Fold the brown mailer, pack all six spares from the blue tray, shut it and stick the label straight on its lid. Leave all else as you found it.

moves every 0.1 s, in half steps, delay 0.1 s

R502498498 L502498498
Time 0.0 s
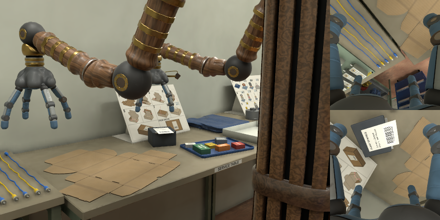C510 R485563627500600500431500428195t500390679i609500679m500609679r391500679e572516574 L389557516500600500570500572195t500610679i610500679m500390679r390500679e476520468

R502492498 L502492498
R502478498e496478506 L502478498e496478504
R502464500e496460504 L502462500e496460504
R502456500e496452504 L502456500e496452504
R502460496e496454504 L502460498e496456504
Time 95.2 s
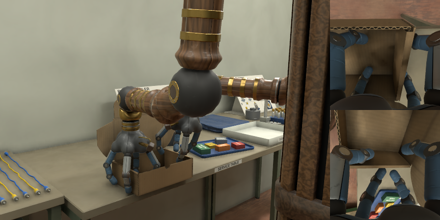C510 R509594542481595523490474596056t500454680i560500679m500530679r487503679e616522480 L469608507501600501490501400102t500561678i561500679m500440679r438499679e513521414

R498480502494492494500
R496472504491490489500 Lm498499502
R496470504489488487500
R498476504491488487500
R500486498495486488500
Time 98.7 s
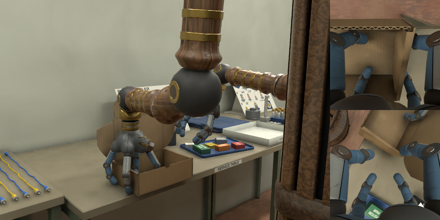C510 R520581552449583476453497588070t500455679i555500679m500545679r455500679e614522483 L469608507501600500491501400102t500561678i562500679m500439678r439500679e513521414

R481492519488522527500i496500500
R479492517488522527500i496500500 Li520498503m498493503
R479494517488522527500i496500500
R472494506488520525500i495500500 Lm498492503
R459494485491516521500
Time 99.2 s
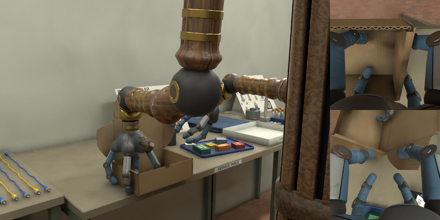C510 R513578558426565480473499596070t500455679i548500679m500545679r455500679e615522482 L469608507501600501491501400102t500561678i562500679m500440679r439500679e513521414

R470496470495512514500e525496481
R500498466498506506500
R522500459 Li519498503
R525502449 Lm498491503
R512500435500504502500
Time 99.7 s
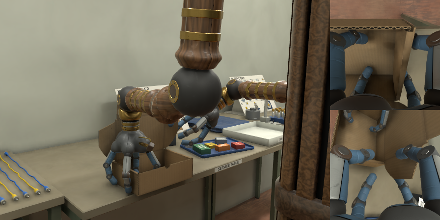C510 R511577550420558483480500598072t500455679i545500679m500547679r455500679e621521476 L469608507501600501491501400102t500561678i562500679m500440679r439500679e513521414

R493500421500508502500m500496499
R471500418500516500500m501494499 Lm498490503
R444500427500524500500
R427500444500526500500m502494499 Li520499503
R422500465500524500500m503493499 Lm498490502
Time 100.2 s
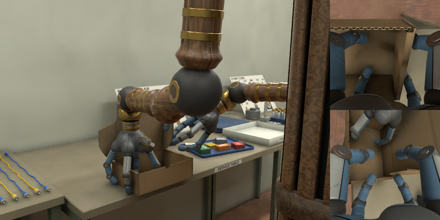C510 R505577531419558495495501600072t500455679i545500679m498547679r455500679e633517462 L469608507501600501491501400102t500561678i561500679m500440679r439500679e513521414

R427500488502518502500 Lm498490502
R440500504
R459498512m502499500 Lm498490502
R473500512500500500500m502501500
R483500509m502502500 Lm498489502
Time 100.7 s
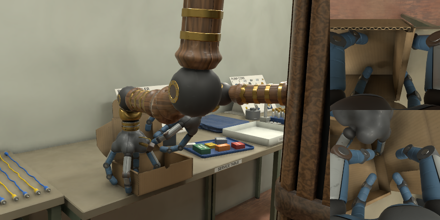C510 R489577530418557504505500600066t500455679i545500679m500541678r455500679e627518463 L469608507501600501491501400102t500561678i561500679m500439679r439500679e513521414

R492500506m502503500
R496500504m501504501
Rm501504501
R515500485m501504501 Li520500503
R547500455m501505501
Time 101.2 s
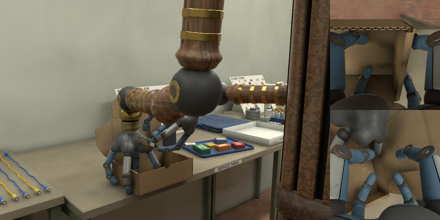C510 R488577531418557505505500600067t500455679i545500679m501542678r455500679e626519465 L469608507501600501491501400103t500561678i561499679m500439678r439500679e513521414

R568500434500498498500m500504501
R572502428502496496500 Lm497488503
R555502447505492488500m499500500 Li520500503
R530504476505484478500m499499500 Li520501503
R512506499508478472500
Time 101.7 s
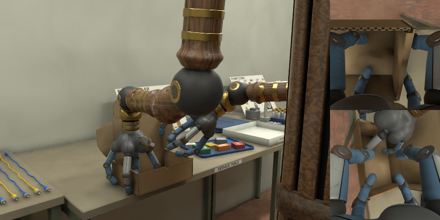C510 R504577516422563502501497600071t500455679i545500679m501546679r455500679e639513452 L469608506501600501491501400103t500561678i561499679m500438679r439500679e514521414

R506508508508478470500
R506508508508478470500m500499500
R506506506508478468500 Li520502502
R506506506508480468500
R504504506508480470500
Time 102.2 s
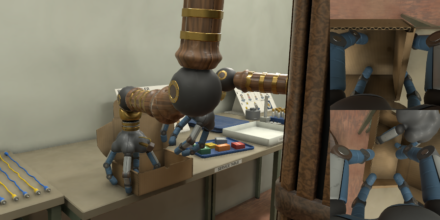C510 R507580516442581494479492597070t500455679i545500679m500545679r455500679e633516460 L469608507501600501491501400102t500561678i561500679m500439679r439500679e513521414

R504506506510478469500 Lm498488502
R504506506510478469500
R504506504508478468500
R506506504508478468500 Lm497487503
R506506504508478470500
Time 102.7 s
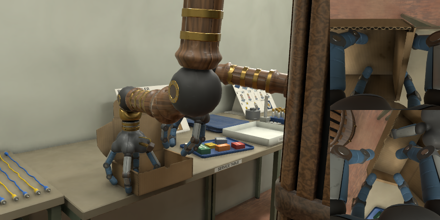C510 R509582517468594493458492590070t500455679i545500679m500545679r455500679e624520471 L469608507501600501491501400102t500561678i562500679m500439679r439500679e513521414

R504506504508478470500
R504506504510478469500
R506508504510480469500
R505520520508482474500 Lm497486503
R505540546505488482500
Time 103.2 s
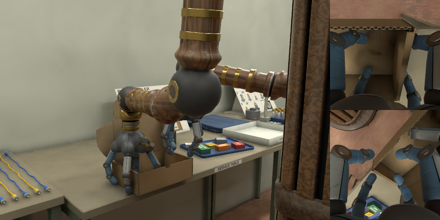C510 R512584519496600498440499580070t500455679i545500679m500545679r455500679e612522480 L469608507501600501491501400102t500561678i562500679m500440679r439500679e513521414

R507540549503494488500
R504520526 Li519502503
R502504506 Lm497485502
R502500498
Lm496484502
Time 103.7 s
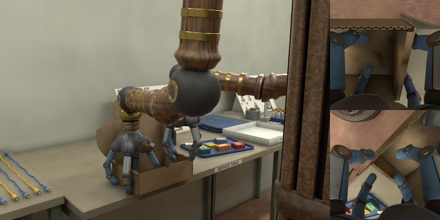C510 R513591527503600499436502577070t500455679i545500679m500545679r455500679e606522485 L469608507501600501491501400102t500561678i562500679m500440679r439500679e513521414

hold
R500506500
R500530500500498500500
R498558500
R498570500
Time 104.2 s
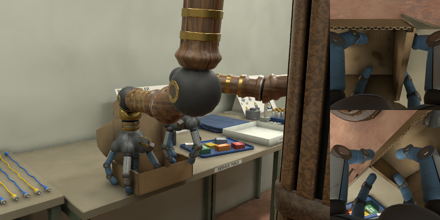C510 R513595527503600500436502576070t500455679i545500679m500545679r455500679e606522485 L469608507501600501491501400103t500561678i562500679m500439678r439500679e513521414

R500566500 L502524494
R500550500 L493494486
R500532500 L485460477494496508500
R502514498 L491420477498488504500i501501500m500500501
R506510498 L497398480502478498500i486499498m503511499
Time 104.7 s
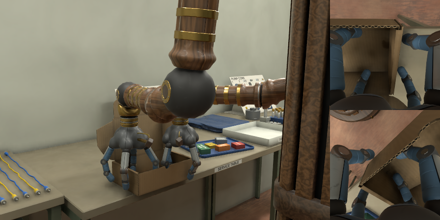C510 R512608527503600499435502576067t500455679i544498678m499542678r455500679e604522486 L467602504499600499494499400117t500561678i579502682m497425681r439500679e510521411

R502510504m501503502 L495412478502470496500i484498497m503512498
R493508514i501503502m501504502 L487438475502466492500i488499498m502509498
R478508531 L476464468505468486500
R463508546500500498500i502505502m501506502 L466484464509472481500
R457510553i503506502m501507502 L460494460511474479500i499500500
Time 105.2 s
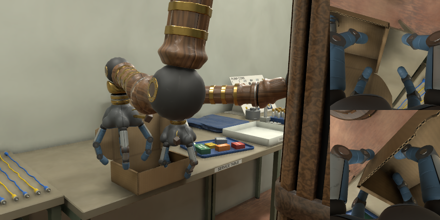C510 R509608531502600499435502576066t500455679i542497678m500541678r455500679e602521488 L463585497506600504521502402104t500561678i562500679m500438679r439500679e503521401

R455508555i504506503m501508503 L460496458511474479500
R463508548i505507503m500509503 L462496458511474479500e492496469
R474510534i506507503m500510503 L464496460511474479500e495498476
R491518517i507507503m500510503 L464496460511474479500e501498482
R502524504i508507503m500511504 L468496462509476481500e505498486
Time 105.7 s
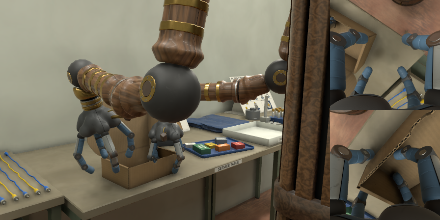C510 R498608543502600499435502576067t500455679i541498678m500542678r455500679e589519497 L453584487523596518546506411104t500561678i562500679m500438679r439500679e501519392

R508524498m500512504 L481498477507486488500
Ri510508503 L496500494
Rm500512504
Ri511508504m500513504 L502500502498500500500
R506524500i512508504
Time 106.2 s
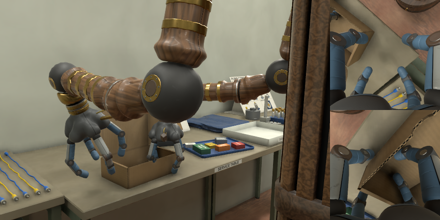C510 R498609543500600500435500576067t500455679i541499677m500542677r455500679e589519497 L450583482528593524554506416104t500561678i562500679m500438679r439500679e501519390

Rm500514505
Ri513508505m500515505 L500498504502498498500t500498501i497500500m500503500r503500500
Ri514509505 L491496517508488492500t500492501i491500500m500508500r509500500
Rm500516506 L482494533513478489500t500488500i488500500m500512500r512500500
Ri515509505 L480494541515476485500t500487500i488500500m500512500r512500500
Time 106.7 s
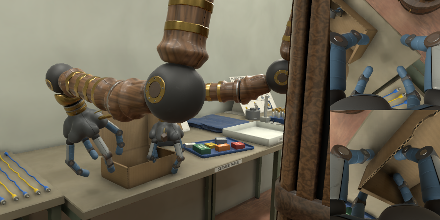C510 R498609543500600500435500576068t500455679i542499677m500542677r455500679e590519497 L448583485530591530560506420094t500556679i557500679m500443679r444500679e502520392

Ri516509505m499517506 L479492543517474485500t500497499i496500499m500504499r504500499
L477492543517474485500t500489497i484500496m500515496r515500496
Ri516509505m499518506 L478492541517474485500t500497500i496500500m500504500r504500500
Ri517508505m499519506 L479494543517474485500t500494499i492500498m500508498r508500498
L478494541517474487500t500486495i481500493m500519493r519500493
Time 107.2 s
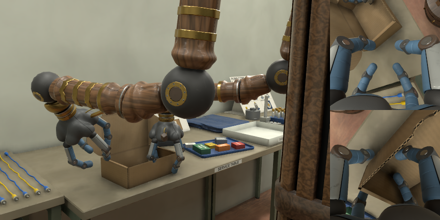C510 R498608543500600500435500576067t500455679i543501678m501542678r455500679e590519497 L442580497534579551578507438066t500543678i542500678m500457677r458500678e509521409

Ri517507505m498520506 L478492541517474487500t500502501i503500501m500498501r497500501
L478492541517474485500e510498541
Ri517506505m498521505 L477494543517474485500m500488505e510496541
Rm498522505 L481496541517474487500e509496525
Ri517505505 L499496542513480491500e503502478
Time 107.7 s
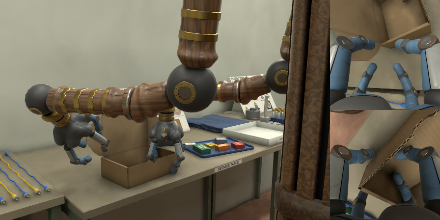C510 R498608543500600500435500576067t500455679i544502678m501542678r455500679e590519497 L436578509529564571591503460069t500545679i544500678m500456679r456500678e512520423

Ri518505505m498523505 L517496543508486492500e488510427
Ri518504505 L520496533508488494500e467508390
Rm497524505 L517496509e450500373
Ri518503505 L517498487e449492383
Rm497524505 L519500479e465490412
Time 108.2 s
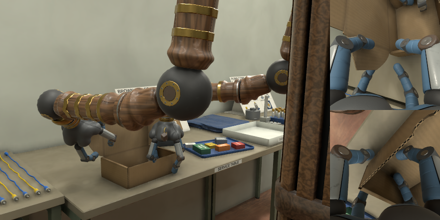C510 R498608543500600500435500576068t500455679i544502679m501543678r455500679e590519497 L439577516524558578595500470070t500545679i545500679m500455679r456500678e507521405

Rm497524505 L531500478e481490419
Ri519502505 L549500477e489486415
L569500486500496500500m500502499e499484414
Ri519502505m497524505 L582502503500490500500e509484422
L586502529502482500500m501506498e515490447
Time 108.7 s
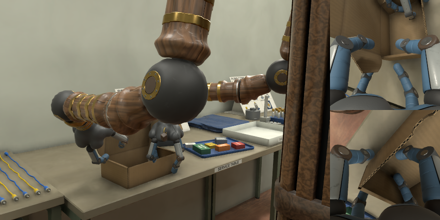C510 R498608543500600500435500576069t500455679i544501678m500544678r455500679e590519497 L451577512521558578596500473075t500545679i545500679m499451680r456500678e502518381

Ri520501505 L579500555502476498500m502506498e521496477
L560500572502476498500m503507498
Rm497524505 L539500579500478500500m503508499
Ri520500505 L516498569500486500500
Ri520500505 L499498556m502502500
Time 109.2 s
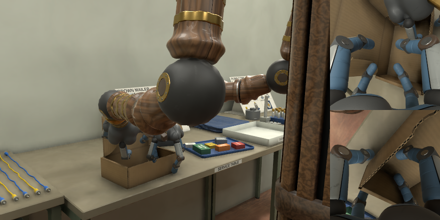C510 R498608543500600500435500576071t500455679i544501679m500546679r455500679e590519497 L466577527505558582600500494067t500545679i545500679m499458678r456500678e508518377

Rm497522505 L492500538m502500500
Ri520500505 L490500525m502498501
L493500514m502497501
Ri520500505m497521505 L498498508m501496501
L498500504m501496501
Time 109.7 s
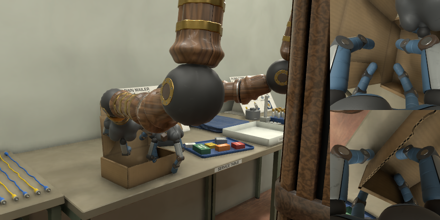C510 R498608543499600500435499576072t500455679i545501679m500547679r455500679e590519497 L464577535504557582600500495066t500545679i545500679m501459678r456500678e510520387

Rm497520505 Lm501496501
L511500479m501495501
Ri520499505m497519505 L525500451
L534500436m500496501
Rm497519505 L536500436e493478421
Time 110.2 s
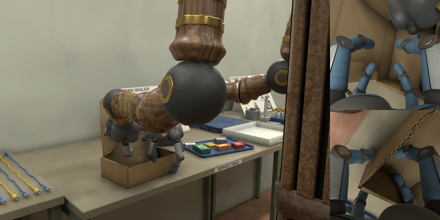C510 R498608543499600500435499576072t500455679i545500679m500547679r455500679e590519497 L467577528504558582600500495071t500545679i545500679m501455679r456500678e509519381

Rm497518505 L525500457e493484445
L509500485500500500500m499501500e497494480
Ri519499505m498517505
Rm498516505
Lm500501500
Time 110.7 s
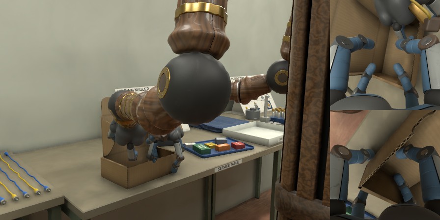C510 R498608543499600500435499576072t500455679i545500679m500547679r455500679e590519497 L471577521503558582600500496071t500545679i545500679m500455679r456500678e509515370

Lm500501500
Rm498516504 L500502502
Ri518500504 L500502504
hold
Rm498515504
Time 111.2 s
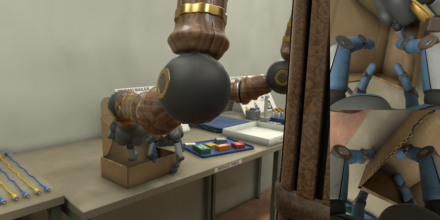C510 R498608543499600501435499576071t500455679i546500679m500546680r455500679e590519497 L471577521504558582600500496070t500545679i545500679m500456679r456500678e509516370

hold
hold
Ri517500504m498514504
R506524496t500498500i519500504m498516503r499500500 L498500498
R508480492498496492500t500493500i525500503m498522502r493500500 L478502471500508500500
R511426489498492492500t500488500i533500501m498530501r488500500 L452500435500518500500
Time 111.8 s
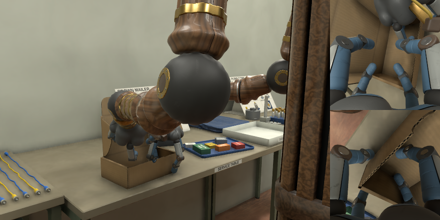C510 R498608543499600501435499576072t500455679i546500679m500546680r455500679e590519497 L471577521504558582600500496070t500545679i545500679m500456679r456500678e509516370

R523392481498490494500t500485500i516500497m500514498r484500500 L435492416498520502500e455476455
R548394467498492496500i497500497m502499498 L433484414496516506500e460476460
R577430491500494498500i490500498m502492498 L444472436487504509500e477484475
R600466536i491500499m501493499 L452462463477492515500
R597490582498494498500i495500500m500496499 L457458481473484520500
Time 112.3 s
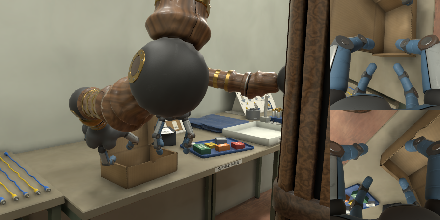C510 R508586539502600501430501571109t500438679i568500679m500567680r438500679e599521490 L455575502511562577599503483070t500545679i545500679m500456679r456500678e500510359

R577500611498486498500 L457456487473480520500
R559504624498480498500 L457456487473480520500
R546506627500478500500 L455458485473480520500
R544506627502476500500 L455456481473480520500
R546504627502474500500 L457454481473480520500
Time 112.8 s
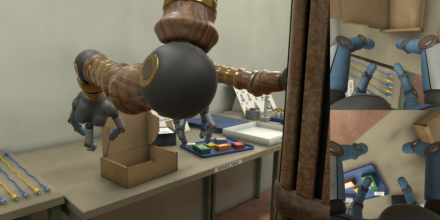C510 R527586568501600499420502560106t500438679i563500679m500563679r438500679e600521495 L442564496488579559598518496070t500545679i545500679m500456679r456500678e503513364

R546506627502474502500 L459454483473480522500e499518556
R545512623502476502500 L461456484473480520500e498518562
R533536590502482502500 L475470490481484515500e501514550
R517560545502490500500 L490488497e500508528
R509550513 Le499504512
